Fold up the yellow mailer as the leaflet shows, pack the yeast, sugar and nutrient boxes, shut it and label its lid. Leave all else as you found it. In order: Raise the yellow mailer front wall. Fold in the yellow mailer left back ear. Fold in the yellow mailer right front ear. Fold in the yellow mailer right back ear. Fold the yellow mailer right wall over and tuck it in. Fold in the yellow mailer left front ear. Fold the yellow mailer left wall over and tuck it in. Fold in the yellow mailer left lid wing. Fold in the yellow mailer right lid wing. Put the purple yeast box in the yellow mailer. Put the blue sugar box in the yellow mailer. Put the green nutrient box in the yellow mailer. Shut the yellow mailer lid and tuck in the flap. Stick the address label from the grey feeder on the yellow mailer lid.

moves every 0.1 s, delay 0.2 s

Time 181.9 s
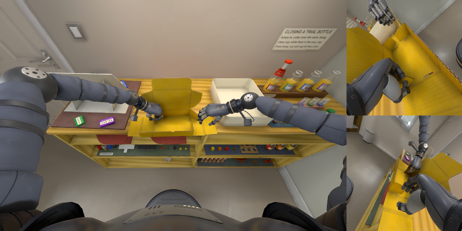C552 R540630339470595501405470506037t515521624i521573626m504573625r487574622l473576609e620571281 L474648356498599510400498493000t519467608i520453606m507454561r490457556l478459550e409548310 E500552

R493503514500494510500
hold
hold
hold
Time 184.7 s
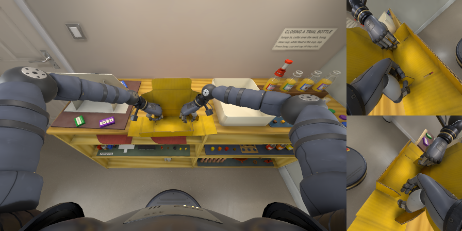C552 R522645352513599501401513498022t515527624i521563625m504566625r487564622l473568609e594567305 L474648356498599510400498493000t519467608i520453606m507454561r490457556l478459550e409548310 E500552

R502504503t499504500i500495500m500496500r500494500l500494500
R502503503t499504500i500495500m500496500r500494500l500494500
R502503502t500504500i500495500m500496500r500494500l500494500
R502502502t500504500i500495500m500496500r500495500l500494500
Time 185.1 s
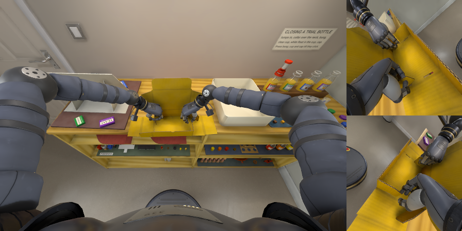C552 R523646352513599501401513498011t515533624i521557625m504560625r487557622l472561609e594568305 L474648356498599510400498493000t519467608i520453606m507454561r490457556l478459550e409548310 E500552

R502503503t500504500i500496500m500495500l500495500
R502503503t500504500m500495500
Rt500505500m500495500
Rt500505500m500496500
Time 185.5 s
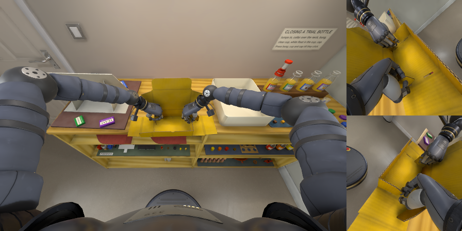C552 R524646352513599501401513498001t515537624i521552626m504555625r487551622l472554610e595568304 L474648356498599510400498493000t519467608i520453606m507454561r490457556l478459550e409548310 E500552

Rt500504499i499497499m500499500
Rt502516494i499491496m500496498
Rt502520491i499488495m500495497
Rt501510496i499493497m500498499
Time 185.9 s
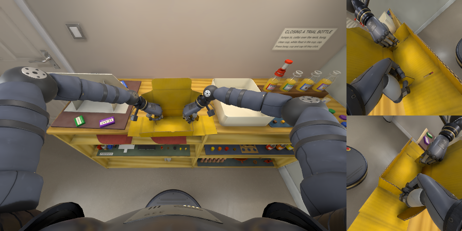C552 R525646352513599501401513498000t515541625i521552626m504551625r487551622l472553610e595568304 L474648356498599510400498493000t519467608i520453606m507454561r490457556l478459550e409548310 E500552

Rt501502499i499497499m500501500
Rt501500499i499498499
R500499502t501501499i500498499
R501485501t501496500i501504500m500505501r500505500l499506500
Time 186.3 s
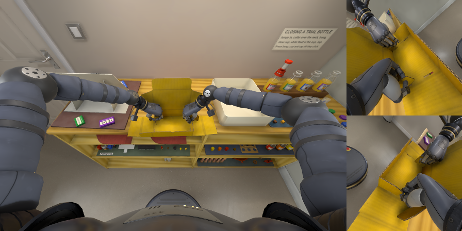C552 R525646352513599501401513498000t514542624i521551626m504551625r487551622l472553610e595568304 L474648356498599510400498493000t519467608i520453606m507454561r490457556l478459550e409548310 E500552

R503471500500502500500t500486501i501514501m500515501r500511500l498514501 L497516498
R506471500499507501500t500480501i501518501m500518501r500521500l500518500
R509480500498513503500t500482501i500517500m500513500e518484491
R513491502497520504500t501490500i499510499m500510500l501508499
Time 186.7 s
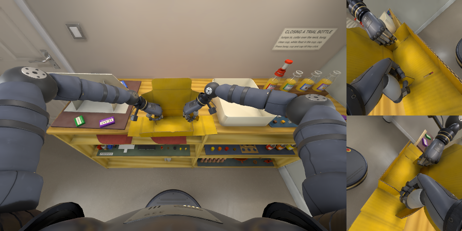C552 R526638351513599501401513500010t515534624i522559626m504560625r487558622l471562610e599563303 L474648356498599510400498493000t519467608i520453606m507454561r490457556l478459550e409548310 E500552

R516500503497525505500l501506499
R517505503497527506500
R517505503497528506500r500501500
R517505503497528506500l500501500
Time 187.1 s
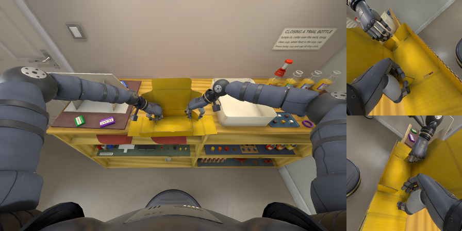C552 R531634350506600494405507530037t515521624i521572625m504573625r487573622l472574609e608560297 L474647356498599510400498493000t519467608i520453606m507454561r490457556l478459550e409548310 E500552

R516505503497528506500e517494484
R517505502496529506500e515491486
R517505503496529506500e514493486
R516506504497527506500e512502486
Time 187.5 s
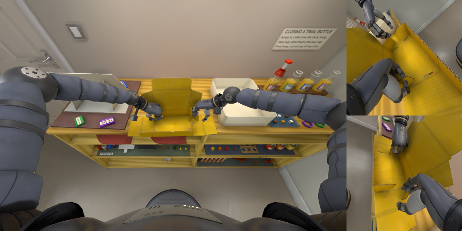C552 R538636350494599491425501566038t515520624i521573625m504573625r487574622l472576609e615558290 L474648356497599510400498493000t519467608i520453606m507454561r490457556l478459550e409549310 E500552

R513508506497525506500e509507488
R506516510497520505500e501512497
R499522514498514503500e494514505
R491523517499508502500
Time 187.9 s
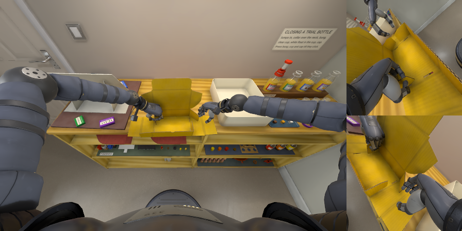C552 R544638351481598491455499589038t515520624i521573625m504573625r487574622l472576609e619561286 L474648356498599510400498493000t519467608i520453606m507454561r490457556l478459550e409549310 E500552

R486523514499505500500i500508502
R481517504499505497500i500509502
R483507493501506494500i500502500
R483502487502507493500
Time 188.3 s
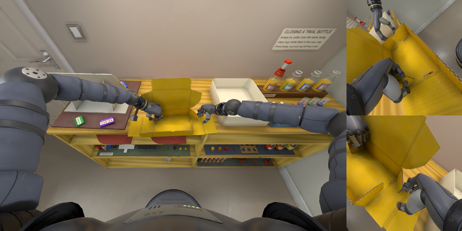C552 R540646356478597492466500594038t515520624i521573625m504573625r487574622l472576609e614567290 L474648356498599510400498493000t519467608i520453606m507454561r490457556l478459550e409548310 E500552

R483501488502507494500
R488501494501505496500
Ri501498500
Ri501497500
